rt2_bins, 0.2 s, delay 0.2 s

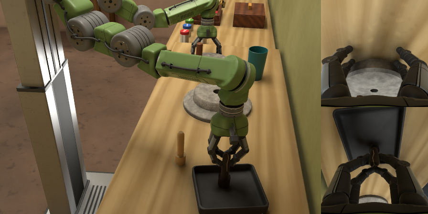R 586 -496 1022, 0 0 -100, -100 -8 0, 14, tips 18 -15 146, 18 15 146, -18 5 145, -18 -5 145. L 553 330 952, 1 -12 -99, 100 8 0, 101, tips 18 59 146, 18 -58 147, -18 -58 147, -18 59 147. Base. Camera 483 -1227 1646, -8 84 -54, 100 9 -1

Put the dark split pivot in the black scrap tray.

0 128 128 128 128 128 128 226 128 117 132 128 144 135 128 142 136 128 113 136 128 128 128 128 128 128 49 128 128 128 128 128 128 128 128 128 128 128 128 128 128 128
